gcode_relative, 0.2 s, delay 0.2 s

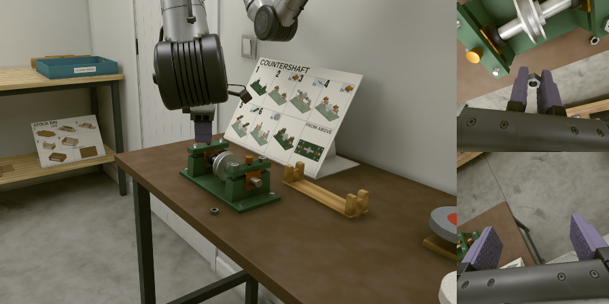R 593 -162 454, 25 72 -64, 94 -34 -1, 94. L 135 99 139, 0 0 -100, -81 59 0, 16. Base. Camera -651 594 437, 76 -55 -34, -58 -81 2

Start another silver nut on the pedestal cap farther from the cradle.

T2 G91 G1 X17.9 Y-3.8 Z-12.2 A0.2 B-0.1 C8.8 S0.4
